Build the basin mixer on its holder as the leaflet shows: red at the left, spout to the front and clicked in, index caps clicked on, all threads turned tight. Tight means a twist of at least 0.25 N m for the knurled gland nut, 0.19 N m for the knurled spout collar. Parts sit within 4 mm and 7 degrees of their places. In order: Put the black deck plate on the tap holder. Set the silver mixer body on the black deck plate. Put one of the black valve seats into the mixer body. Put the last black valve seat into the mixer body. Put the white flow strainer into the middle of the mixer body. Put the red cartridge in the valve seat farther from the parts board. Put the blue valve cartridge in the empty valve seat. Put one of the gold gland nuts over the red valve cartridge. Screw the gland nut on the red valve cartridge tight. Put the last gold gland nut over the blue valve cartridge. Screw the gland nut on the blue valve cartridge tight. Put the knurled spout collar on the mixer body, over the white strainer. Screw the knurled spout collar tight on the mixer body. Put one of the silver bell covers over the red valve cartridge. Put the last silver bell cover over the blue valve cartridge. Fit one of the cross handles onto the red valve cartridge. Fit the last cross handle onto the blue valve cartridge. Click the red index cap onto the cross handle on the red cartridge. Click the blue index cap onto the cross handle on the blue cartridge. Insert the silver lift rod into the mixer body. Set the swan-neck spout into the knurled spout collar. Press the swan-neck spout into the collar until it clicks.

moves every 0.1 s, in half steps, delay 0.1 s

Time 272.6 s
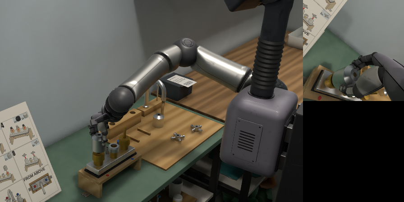C527 R477691554500600500444500583038t512514604i520565605m505565605r492536546e538629591

R501526498
R501526498
R501524498
R501516498
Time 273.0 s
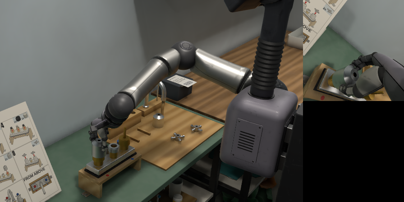C527 R477695554500600500444500583038t512514604i520565605m505565605r492536546e537632591

hold
hold
hold
hold
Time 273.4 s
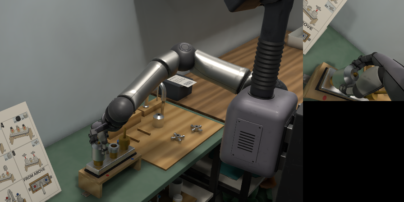C527 R477697554500600500444500583038t512514604i520565605m505565605r492536546e537633591

R501514498
R501526498t500512498m501495499
R501536498
R501532498
R501522498
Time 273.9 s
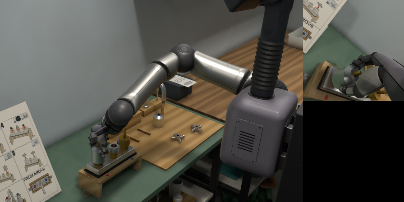C527 R477701554500600500444500583038t512514604i520565606m506565605r492536546e537634590

Rt500509499i499496500m500496500
Rt500503500i500499500m500499500
Rt500499500i500501500m500501500
Rt500498500i500502500m500502500
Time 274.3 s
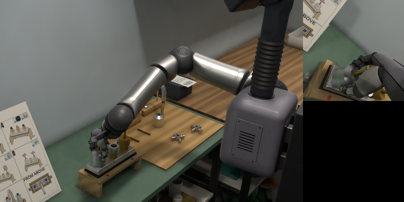C527 R477703554500600500444500583039t512514604i520565606m506566606r492536546e536635590

Rt500497500i500503500m500503500
Rt500496500i500504500m500504500
Rt501493500i500506500m500506500r500499504
Rr500499505
Rr500500506
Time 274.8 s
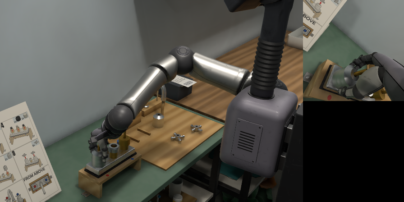C527 R477703554500600500444500583051t512508605i520571606m506571606r492535548e536635590

Rr500499505
Rm499500500r500499504
hold
hold
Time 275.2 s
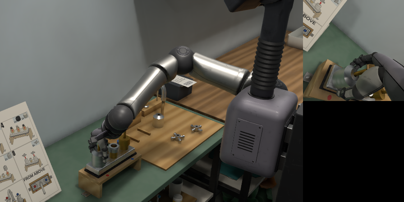C527 R477703554500600500444500583055t513505605i520573606m505573606r492534555e536635590

R500480500e503494505
R502460504500496500500e507486511
R504440527500490500500e524470537
R509434556500484500500e538464559
R513452590500482500500e551470580
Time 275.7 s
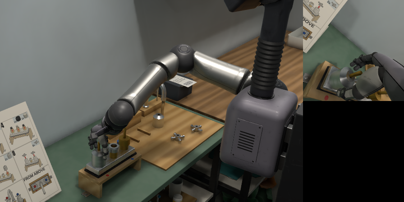C527 R477699555500600500442500582055t513505605i520573606m505573606r492534555e537633592

R517480616500480500500e564482595
R518504630500480500500e572496599
R520514637500480500500e579504597
R523518637500480500500e584508591
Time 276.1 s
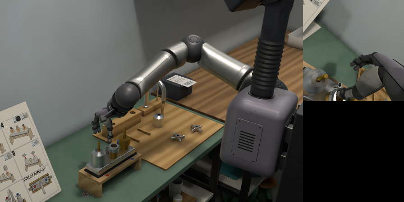C527 R479694571500600500434500575055t513505605i520573606m505573606r492534555e546630605

R529518636500480500500e590512586
R535520636500480500500e595514579
R544520633500480500500e600516573
R552520629500480500500e604520566
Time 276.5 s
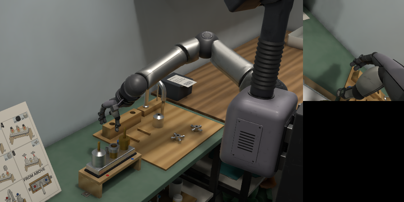C527 R483697592500600500426500568055t513505605i520573606m505573606r492534555e560631619

R559520627500482500500
R566520622500482500500
R573520620500482500500
R578518614500482500500
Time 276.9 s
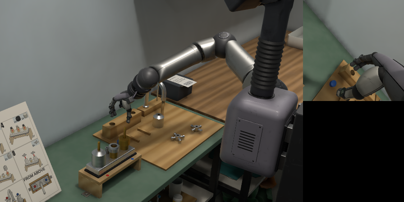C527 R491700613500600500420500560055t513505605i520573606m505573606r492534555e577634629

R583518611502482501500
R588520607500482500500e617534517
R591520607500482500500
R592520605500482500500
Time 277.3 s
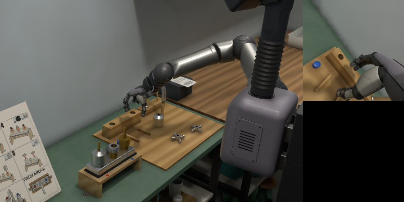C527 R504703631500600500414500551055t513505605i520573606m505573606r492534555e595637633

R592520605502482501500
R587526599502482501500
R579536590501482498500
R557544566
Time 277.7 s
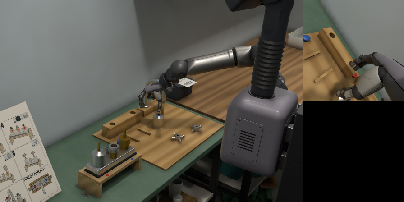C527 R518707647500600500410500543055t513505605i520573606m505573606r492534555e612643633

R536548542
R516536518
hold
hold
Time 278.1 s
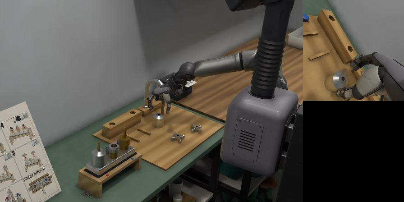C527 R525714656500600500407500538055t513505605i520573606m505573606r492534555e616645633

hold
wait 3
R498498496
hold
hold
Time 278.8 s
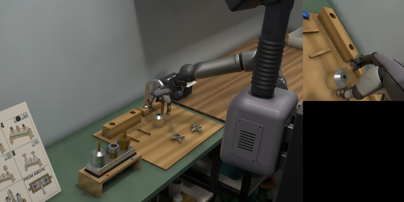C527 R526715656500600500407500538055t513505605i520573606m505573606r492534555e616646633

R497498497
hold
hold
hold
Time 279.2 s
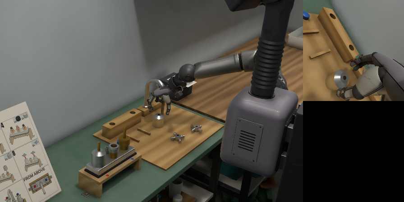C527 R525715656500600500407500538055t513505605i520573606m505573606r492534555e616645633

hold
R501510498
R501522498499498502500
R501534498
R501538498
R500536497
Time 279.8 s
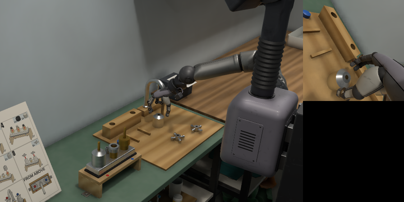C527 R525718656500600500407500537055t513505605i520573606m505573606r492534555e615646633

R500530497
hold
R500510500502500501500
hold
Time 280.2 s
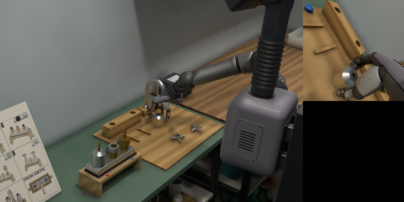C527 R525723656500600499407500537055t513505605i520573606m505573606r492534555e613646633

R500500497
R500498497
Rt500504500i500497500m500496500
Rt500505500m500495500
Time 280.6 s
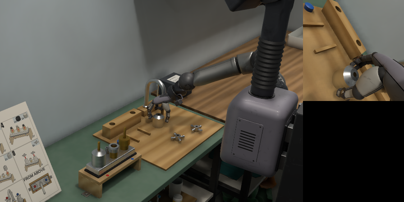C527 R525723656499600500407499537055t513505605i520573606m505573606r492534555e613646633

Ri500497500m500495500
Rt500505500i500496500m500495500
Rt500504500i500496500m500494500
Rt500504500i500496500m500494500
